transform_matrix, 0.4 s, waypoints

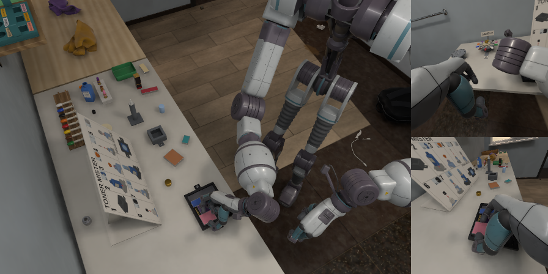R 759 -37 19, 56 -23 -80, -41 -91 -3, 20, tips 24 29 134, 25 85 136, 9 55 84. L 629 239 126, 4 -33 -94, -100 -4 -2, 26, tips 24 -26 133, 25 -90 135, 9 -54 93. Base. Camera 1131 241 1166, -47 -36 -81, -62 78 1
right matrix: 0.719 -0.412 0.560 0.759 -0.347 -0.910 -0.225 -0.037 0.602 -0.033 -0.797 0.019; gripper: 0.020; thumb: 0.024 0.029 0.134; index: 0.025 0.085 0.136; middle: 0.009 0.055 0.084
left matrix: 0.033 -0.999 0.037 0.629 -0.943 -0.043 -0.330 0.239 0.331 -0.024 -0.943 0.126; gripper: 0.026; thumb: 0.024 -0.026 0.133; index: 0.025 -0.090 0.135; middle: 0.009 -0.054 0.093
base: 0.000 0.000 0.000

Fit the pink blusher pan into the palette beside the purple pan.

right matrix: 0.784 -0.408 0.468 0.759 -0.300 -0.908 -0.291 -0.037 0.544 0.088 -0.834 0.015; gripper: 0.005; thumb: 0.024 0.032 0.133; index: 0.025 0.081 0.135; middle: 0.009 0.055 0.082
left matrix: 0.035 -0.999 0.031 0.628 -0.943 -0.044 -0.330 0.239 0.331 -0.018 -0.943 0.126
